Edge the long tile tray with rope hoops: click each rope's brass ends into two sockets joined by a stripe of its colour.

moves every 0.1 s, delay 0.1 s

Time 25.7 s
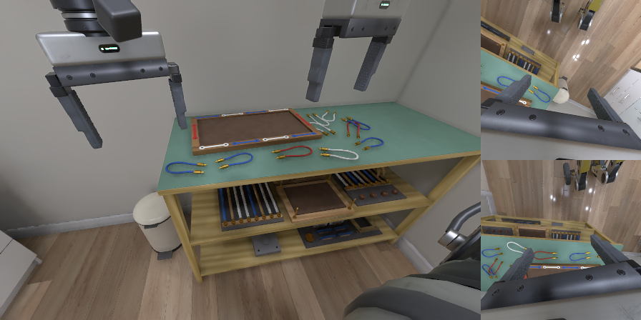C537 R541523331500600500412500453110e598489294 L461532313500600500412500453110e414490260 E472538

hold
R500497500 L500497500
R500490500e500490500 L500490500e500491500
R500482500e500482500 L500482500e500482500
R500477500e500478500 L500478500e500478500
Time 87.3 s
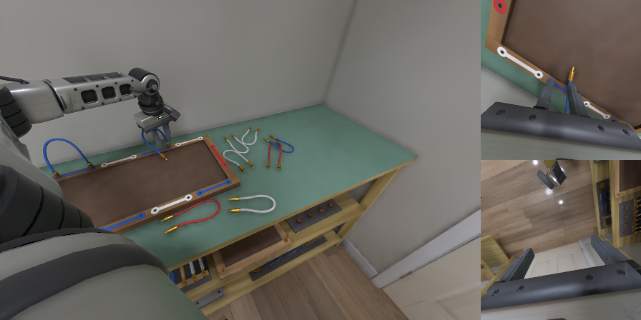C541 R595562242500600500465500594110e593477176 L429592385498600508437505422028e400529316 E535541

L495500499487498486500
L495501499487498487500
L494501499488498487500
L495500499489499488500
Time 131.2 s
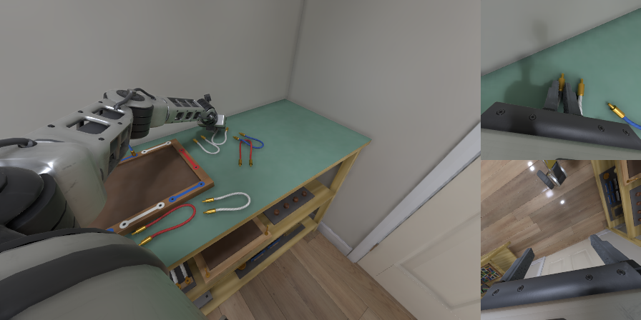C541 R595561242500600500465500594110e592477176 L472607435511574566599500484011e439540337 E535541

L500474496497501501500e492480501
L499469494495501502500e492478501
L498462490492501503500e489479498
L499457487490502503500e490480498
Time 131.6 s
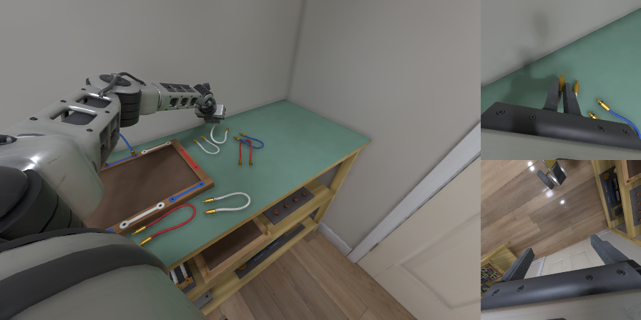C541 R595561242500600500465500594110e592477176 L471594433509579560598502483011e435532337 E535541

L499453484487503504500e497478499
L499453481485504505500e502478499
L498454480484505505500e509477501
L498456480485506505500
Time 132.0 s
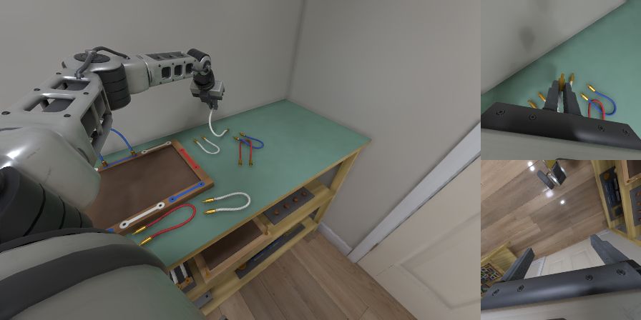C541 R595561242500600500465500594110e592477176 L470574425507590542597504476011e435522337 E535541

L499461482486508505500
L499468485488509505500
L499475489491512505500
L499482492494514505500
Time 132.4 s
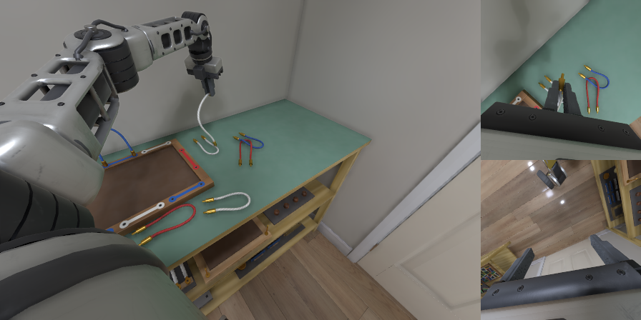C541 R595561242500600500465500594110e592477176 L470560418505597525592506462011e442515337 E535541

L500489495497516505500
L500495498499517505500
L500498500500518505500
L500500500501519504500
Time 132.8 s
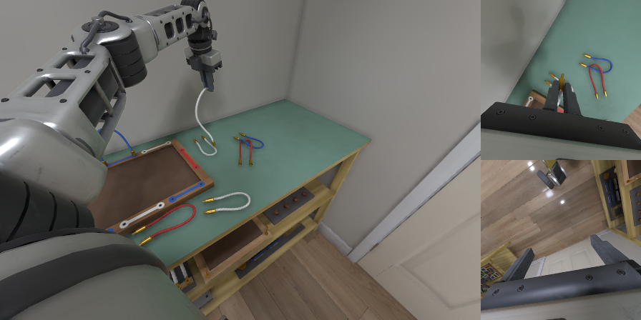C541 R595561242500600500465500594110e592477176 L470556417503598521579511440011e446514338 E535541

L500501500501519504500
L499500500501519504500
L500500500500519504500
L500500499500519504500
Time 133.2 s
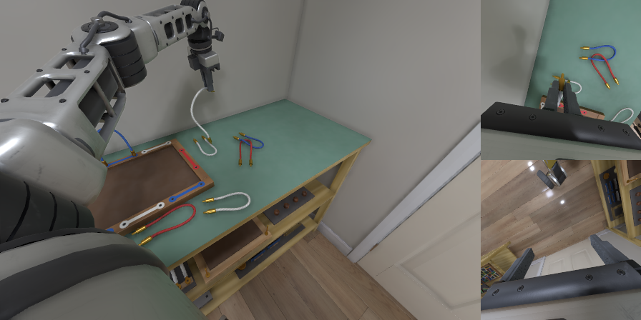C541 R595561242500600500465500594110e592477176 L470556417504598521558515420011e445514338 E535541

L500500497501519505500
L499499495501519505500
L497499490500519505500
L497498485499518506500
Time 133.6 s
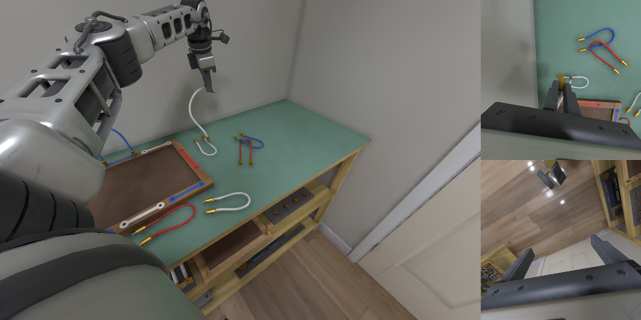C541 R595561242500600500465500594110e592477176 L469556415503598521532519407011e441514337 E535541

L496497480499518507500
L495497475499518507500
L494497470498517508500
L493497466498517508500
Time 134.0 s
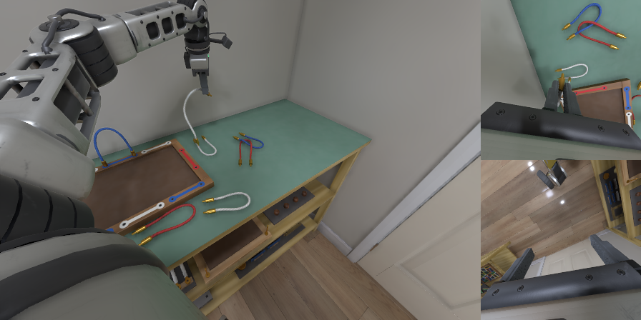C541 R595561242500600500465500594110e592477176 L468555406498598520507520402011e433513335 E535541

L494497464497518508500
L493496464496518509500
L493496464496517509500
L493496464496517508500
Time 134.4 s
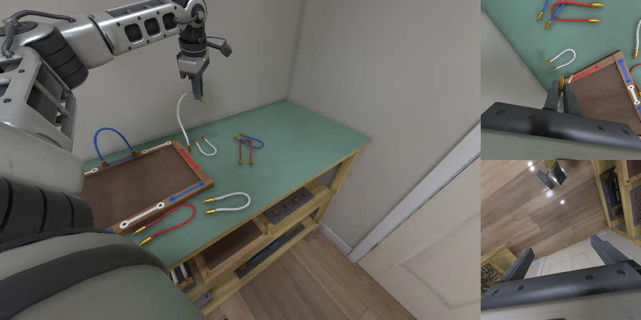C541 R595561242500600500465500594110e592477176 L464554389490598518475515404011e420514329 E535541

L493497465496517508500e483500490
L494500467496516508500
L494505471497513509500
L494511476498511509500
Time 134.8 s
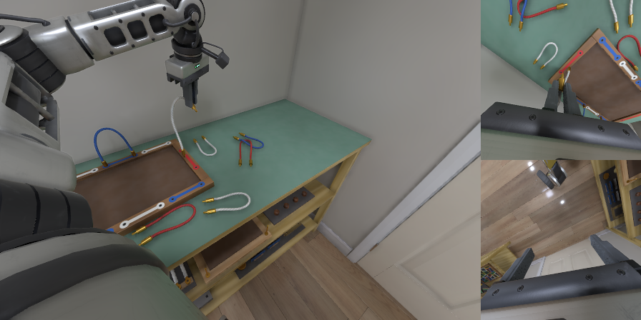C541 R595561242500600500465500594110e592477176 L462554375482597517452506412011e413515326 E535541

L494518483500509510500
L494524488502507510500
L494530495504504510500
L492533502505502510500
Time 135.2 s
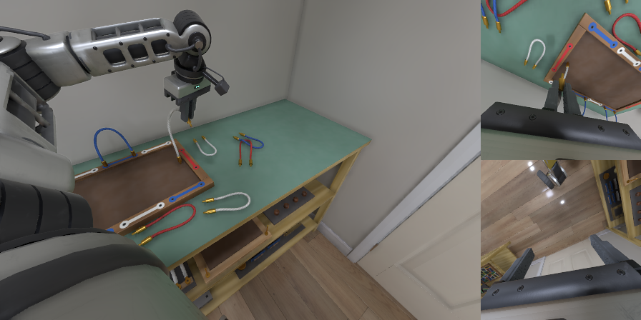C541 R595561242500600500465500594110e592477176 L459564369469593522443500418011e411518325 E535541

L489534509506500510500
L485532513507500510500
L481528519507500509500
L477524523507500509500e501503501
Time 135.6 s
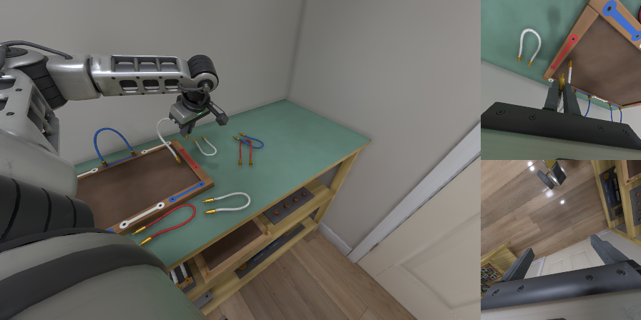C541 R595561242500600500465500594110e592477176 L453578375456585530443500418011e413522326 E535541

L472521528507500509500
L469517531506500508500
L468516532506500508500
L469515531506501507500
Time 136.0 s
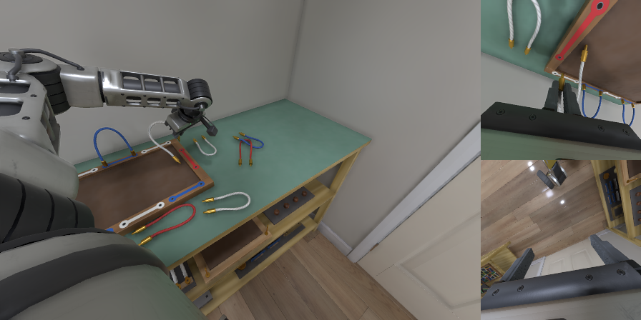C541 R595561242500600500465500594110e592477176 L440586387446575537443500418011e413523327 E535541

L472515528505501506500
L474515524503500505500
L479513519502500504500
L484511515502500503500
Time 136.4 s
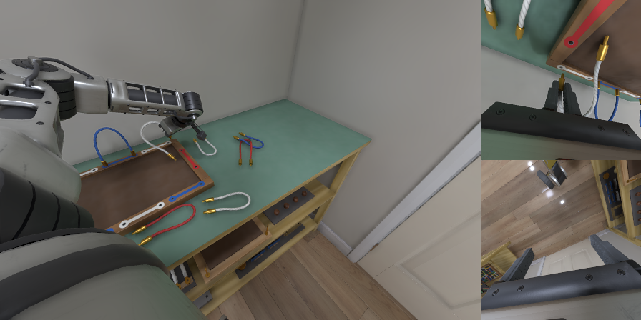C541 R595561242500600500465500594110e592477176 L428592398440569541443499418011e415526328 E535541

L489509510
L493508506
L496505503
L498503501501500500500
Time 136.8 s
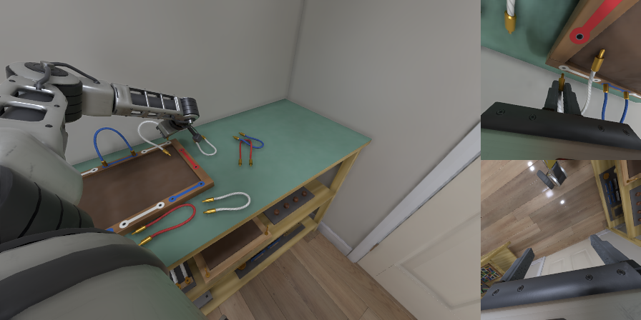C541 R595561242500600500465500594110e592477176 L425595401439567542443500418011e416527329 E535541

hold
hold
L500500500
hold
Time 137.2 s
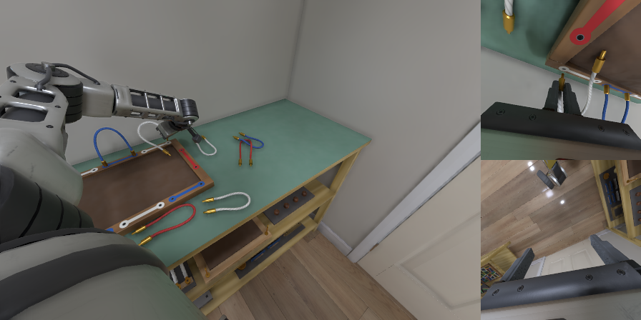C541 R595561242500600500465500594110e592477176 L425596401439567543443500418010e416527329 E535541

L500501500
L500504500
L499507500
L499509500
L500509500
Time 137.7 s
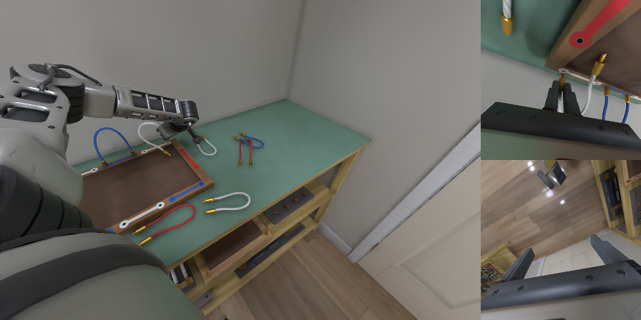C541 R595561242500600500465500594110e592477176 L424598401439567542443500418010e416528329 E535541

L500509499
L500508499499500499500
L500507499
hold
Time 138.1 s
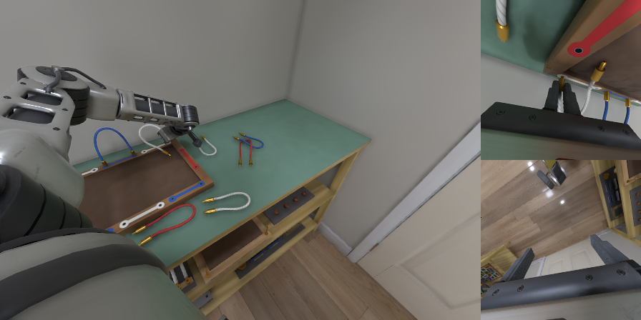C541 R595561242500600500465500594110e592477176 L424600402439567543443501418010e417529330 E535541

hold
hold
L499510498497501498500
L498515497496501497500
L498513497
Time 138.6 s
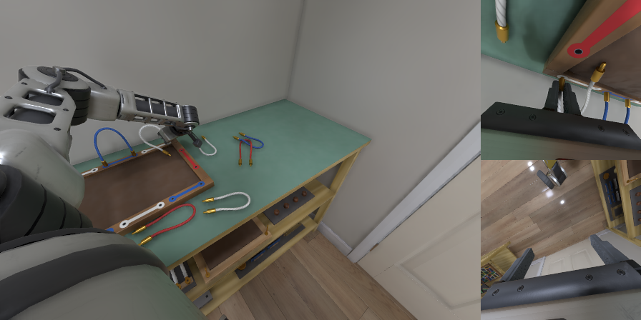C541 R595561242500600500465500594110e592477176 L424601402440568543442500418011e417529330 E535541

hold
hold
hold
L499505498499499500500
